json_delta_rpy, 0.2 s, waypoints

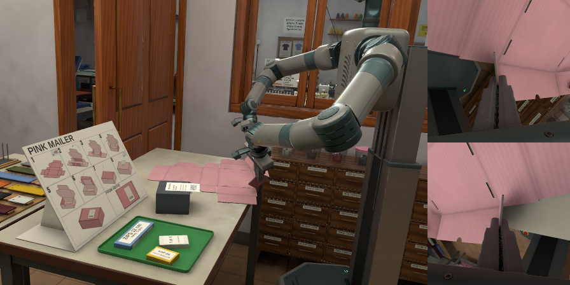R 435 -164 62, -15 58 -80, -53 -73 -44, 2. L 432 132 62, -13 -60 -79, 55 -71 45, 2. Base. Camera 565 1508 535, 4 -97 -24, -100 -5 6

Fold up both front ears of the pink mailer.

{"right": {"position": {"x": 2.4, "y": -2.6, "z": -3.2}, "rotation": {"roll": 4.3, "pitch": 15.3, "yaw": -13.5}, "grip": 0.00}, "left": {"position": {"x": 4.2, "y": 11.1, "z": -4.1}, "rotation": {"roll": -3.8, "pitch": 15.5, "yaw": 12.6}, "grip": 0.00}, "base": {"forward": 0.1, "left": -0.3, "turn_left": 0.0}}
